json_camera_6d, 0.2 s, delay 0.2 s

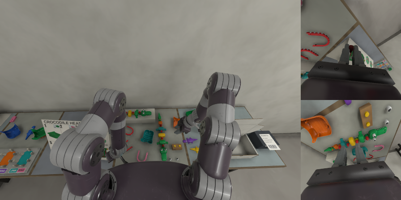R 185 211 819, -38 54 75, -18 75 -63, 29. L -232 356 725, -36 58 73, -75 29 -60, 15. Base. Head -2 49. Camera 900, 0 -65 -76
{"right": {"position": [0.185, 0.211, 0.819], "rotation": [0.908, 0.377, 0.184, -0.184, 0.752, -0.633], "gripper": 0.029}, "left": {"position": [-0.232, 0.356, 0.725], "rotation": [0.558, 0.762, -0.329, -0.746, 0.286, -0.602], "gripper": 0.015}, "base": [0.000, 0.000, 0.000], "head": [-0.038, 0.859]}

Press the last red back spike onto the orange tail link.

{"right": {"position": [0.200, 0.203, 0.807], "rotation": [0.908, 0.377, 0.183, -0.184, 0.752, -0.633], "gripper": 0.029}, "left": {"position": [-0.159, 0.301, 0.773], "rotation": [0.408, 0.836, -0.366, -0.871, 0.238, -0.429], "gripper": 0.000}, "base": [0.000, 0.000, 0.000], "head": [-0.039, 0.859]}
